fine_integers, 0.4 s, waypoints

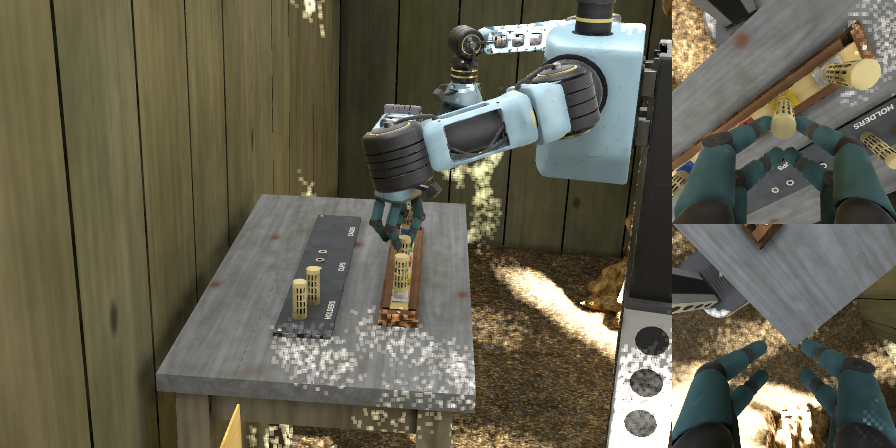R 339 -382 179, 0 0 -100, 86 -50 0, 34, tips 18 -25 131, 19 25 131, -19 25 131, -19 -26 131. L 365 87 104, 1 0 -100, 41 91 0, 19, tips 18 17 131, 19 -18 131, -19 -7 128, -19 7 128. Base. Camera -30 1675 734, 29 -89 -35, -95 -31 1
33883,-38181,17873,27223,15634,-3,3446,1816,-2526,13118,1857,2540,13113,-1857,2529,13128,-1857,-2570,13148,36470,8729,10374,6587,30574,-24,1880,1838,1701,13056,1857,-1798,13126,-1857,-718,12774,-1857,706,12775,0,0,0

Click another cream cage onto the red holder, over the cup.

33878,-38177,17859,27226,15637,-15,3523,1816,-2527,13127,1857,2532,13124,-1857,2501,13132,-1857,-2521,13145,37090,5544,13582,7173,30363,-117,343,1839,916,12768,1857,-467,12691,-1857,-559,12728,-1857,551,12674,-10,7,-1
